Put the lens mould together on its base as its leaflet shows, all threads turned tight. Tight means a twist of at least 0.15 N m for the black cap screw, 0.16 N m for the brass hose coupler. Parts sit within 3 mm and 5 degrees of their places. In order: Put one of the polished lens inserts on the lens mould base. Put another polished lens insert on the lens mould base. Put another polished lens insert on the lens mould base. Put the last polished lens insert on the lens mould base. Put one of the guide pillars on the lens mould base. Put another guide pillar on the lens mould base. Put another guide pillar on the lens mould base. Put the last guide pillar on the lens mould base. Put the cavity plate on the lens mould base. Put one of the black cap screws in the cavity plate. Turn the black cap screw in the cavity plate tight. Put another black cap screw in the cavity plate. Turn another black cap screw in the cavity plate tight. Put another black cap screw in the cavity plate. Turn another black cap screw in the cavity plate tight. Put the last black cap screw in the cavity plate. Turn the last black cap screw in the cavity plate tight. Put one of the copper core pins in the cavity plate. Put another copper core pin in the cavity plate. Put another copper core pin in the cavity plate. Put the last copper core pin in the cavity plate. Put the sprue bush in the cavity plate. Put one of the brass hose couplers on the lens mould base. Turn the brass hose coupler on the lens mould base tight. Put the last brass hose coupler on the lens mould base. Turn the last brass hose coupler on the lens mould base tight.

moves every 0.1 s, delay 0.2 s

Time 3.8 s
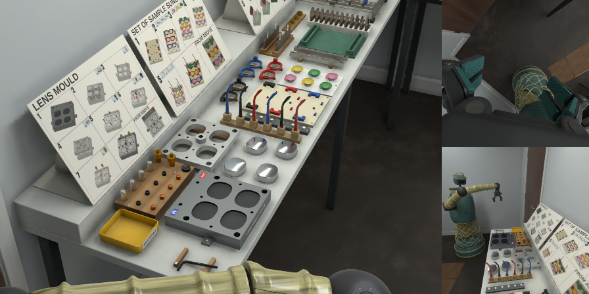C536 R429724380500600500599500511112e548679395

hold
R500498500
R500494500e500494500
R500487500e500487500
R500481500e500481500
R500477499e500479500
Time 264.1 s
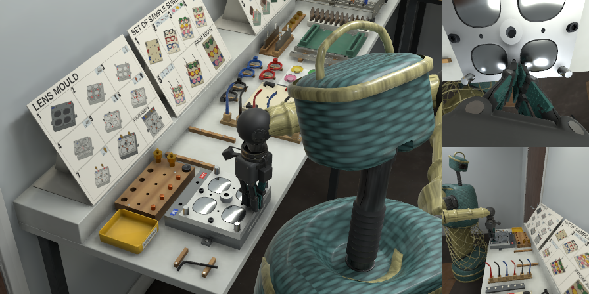C536 R519759547500600500579500562003e639686559

R500500499500552500500e493502502
R500500499500551500500e493501502
R500500499500551500500e493501502
R500500499500551500500e493501502
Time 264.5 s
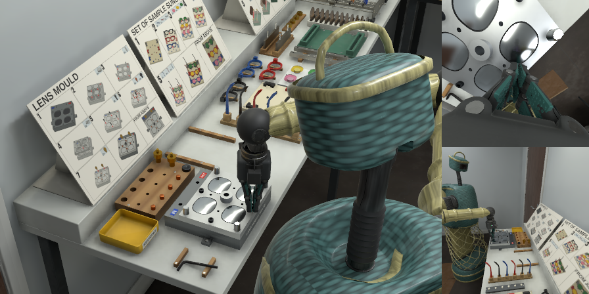C536 R519759547500600500599500489003e639685559

R500500499500542500500
R500500499500522500500e494504503
hold
hold
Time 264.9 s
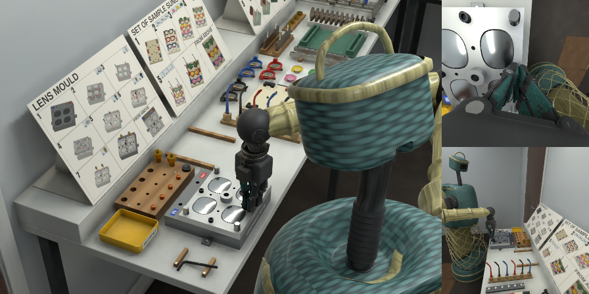C536 R519759547500600500572500431003e639684559

hold
R500500499500500500514
hold
R500500499
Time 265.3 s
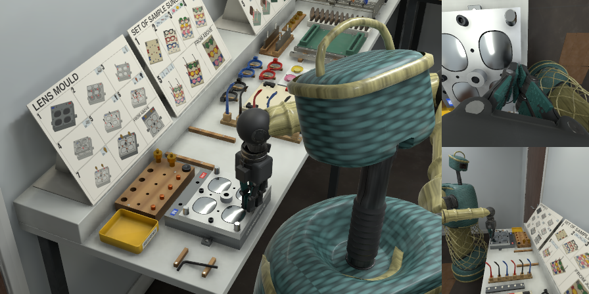C536 R519759547500600500571500430004e639685559

hold
R500500499500490500500
R500500499500470500500e494504502
R500500499500455500500
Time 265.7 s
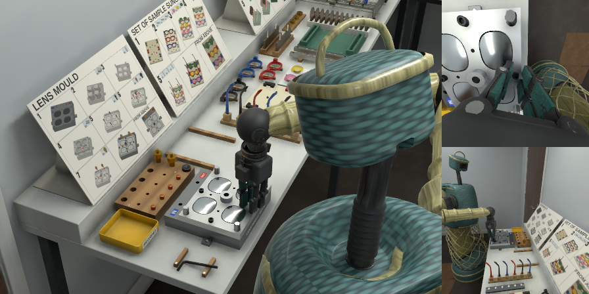C536 R519759548500600500572500431020e639685559

R501501499500449500500e494506502
R500500499500449500500
R500501498500449500500e494507503
R500500499501449500500
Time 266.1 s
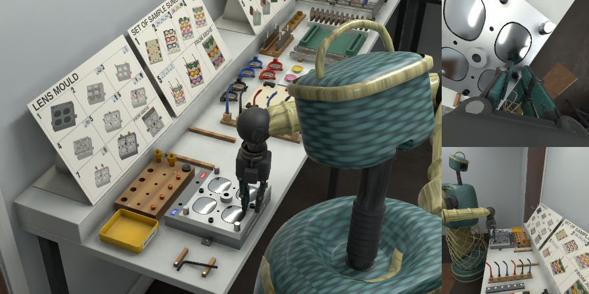C536 R519759548500600500599500490020e639685559

R500501499501449500500e494505502
R500500499500448500500e494506502
R500500498500448500500e494506502
R500499499500449500500e494503502
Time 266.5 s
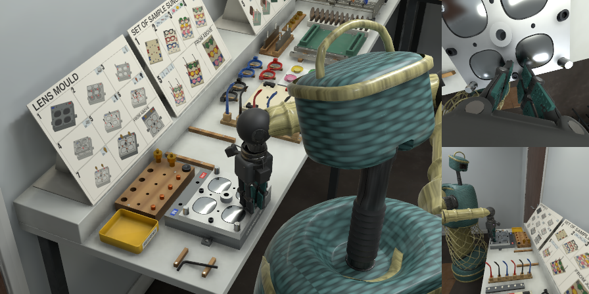C536 R519759547500600500579500562020e639686559

R500500499500449500500e494504502
R500500499500449500500e494507503
R500501499500449500500
R500501499500449500500e494503502
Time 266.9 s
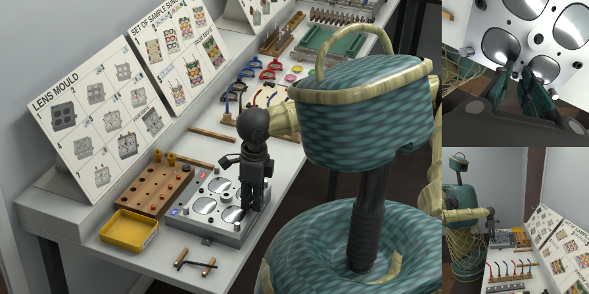C536 R519759548500600500514500599020e639687559

R500501498500449500500e494505502
R500500498500449500500e495507503
R500499499501449500500
R500501499500448500500e494504502
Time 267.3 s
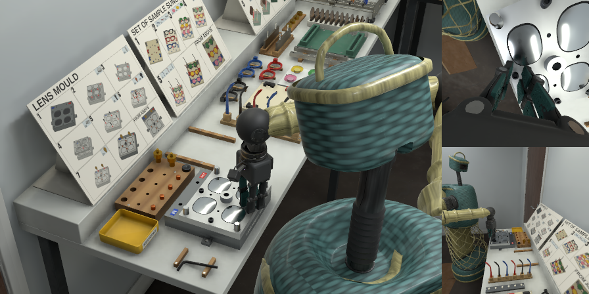C536 R519759547500600500441500581020e639688559

R500500499500448500500e495508502
R501500499500449500500
R501500499500449500500e495503502
R500501498500449500500
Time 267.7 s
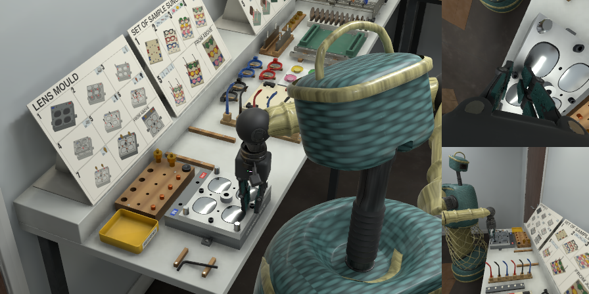C536 R519759548500600500401500517020e639688560

R499500499500449500500e495505502
R500500499500449500500
R501501499500449500500e495505502
R500500499500449500500e495507503
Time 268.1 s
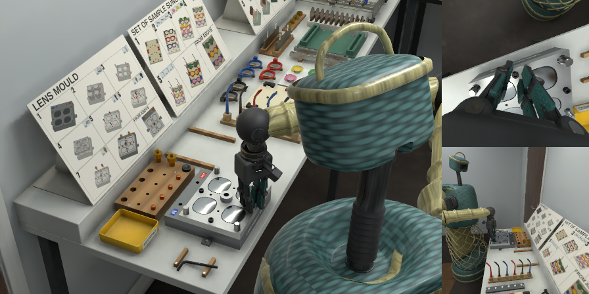C536 R519759547500600500417500444020e639688559

R500501499500453500500
R500501499500472500500
R500500498500491500500
hold
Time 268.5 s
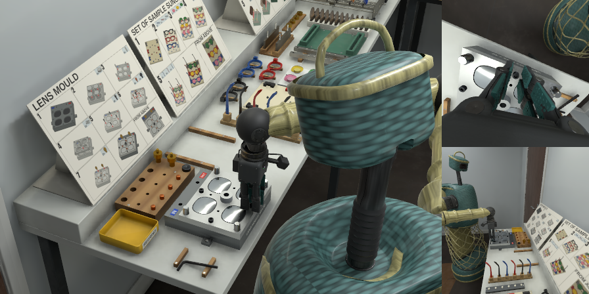C536 R519759548500600500472500404020e639689560

R500500499500500500480
hold
hold
hold
